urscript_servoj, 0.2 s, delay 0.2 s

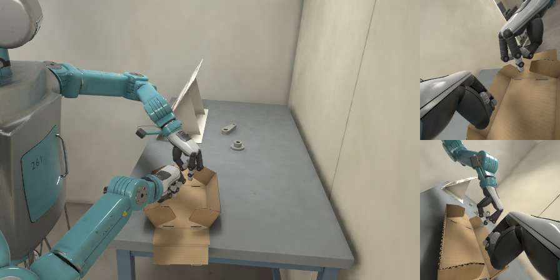R joints 54 39 -59 118 52 -36 10, 482 -3 91, 24 45 -86, 45 73 51, 0, tips 21 44 80, 17 46 124, 6 43 75. L joints 81 47 -80 119 46 -55 46, 518 98 88, 14 -13 -98, -82 54 -18, 0, tips 21 -45 80, 17 -48 125, 6 -44 74. Torso joints 270. Base. Camera 550 -788 618, 2 91 -42, 100 0 5
servoj([0.9440, 0.6882, -1.0261, 2.0544, 0.9014, -0.6350, 0.1755]) # right
rq_move(255) # right
set_thumb([0.021, 0.044, 0.080]) # right
set_index([0.017, 0.046, 0.124]) # right
set_middle([0.006, 0.043, 0.075]) # right
servoj([1.4093, 0.8271, -1.3944, 2.0729, 0.8112, -0.9609, 0.8095]) # left
rq_move(255) # left
set_thumb([0.021, -0.045, 0.080]) # left
set_index([0.017, -0.048, 0.125]) # left
set_middle([0.006, -0.044, 0.074]) # left
set_torso([0.270])
set_base([0.000, 0.000, 0.0000])

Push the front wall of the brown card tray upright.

servoj([0.7583, 0.6792, -0.9715, 2.2592, 0.6319, -0.6709, 0.3105]) # right
set_index([0.017, 0.047, 0.124]) # right
set_middle([0.006, 0.044, 0.074]) # right
servoj([1.4782, 0.7088, -1.4027, 1.9885, 0.8623, -1.1912, 0.9710]) # left
set_thumb([0.021, -0.045, 0.081]) # left
set_index([0.017, -0.049, 0.125]) # left
set_base([0.000, 0.000, 0.0001])
